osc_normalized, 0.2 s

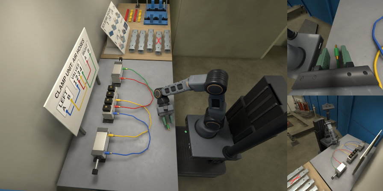R 345 31 40, -24 82 -51, 96 28 0, 34. Base. Camera 467 439 924, 4 -57 -82, -100 -4 -2

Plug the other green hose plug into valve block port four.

[0.001, 0.013, -0.028, 0.000, 0.000, 0.000, 0.49, 0.000, 0.000, 0.000]
